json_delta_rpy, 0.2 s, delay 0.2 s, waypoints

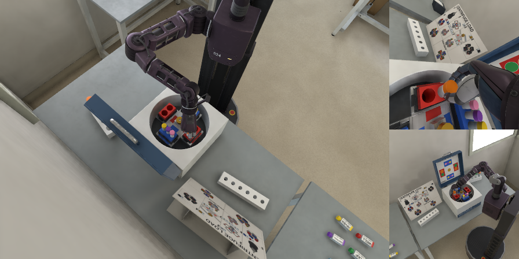R 495 -13 964, -1 -1 -100, 91 41 -2, 26, tips 13 18 104, 20 57 106, 5 57 105, -9 36 47, -18 35 42. Base. Camera 891 54 1932, -39 -5 -92, -35 93 10

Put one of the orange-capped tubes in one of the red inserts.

{"arm": {"position": {"x": 0.2, "y": -0.3, "z": 1.1}, "rotation": {"roll": -0.1, "pitch": -0.1, "yaw": -0.5}, "grip": 0.39, "thumb": {"thumb_x": 0.0, "thumb_y": -3.7, "thumb_z": 0.0}, "index": {"index_x": -0.2, "index_y": 3.6, "index_z": 0.1}, "middle": {"middle_x": 0.1, "middle_y": 3.1, "middle_z": 0.0}, "ring": {"ring_x": -0.2, "ring_y": 0.2, "ring_z": -0.2}, "little": {"little_x": 0.3, "little_y": 0.0, "little_z": 0.0}}}
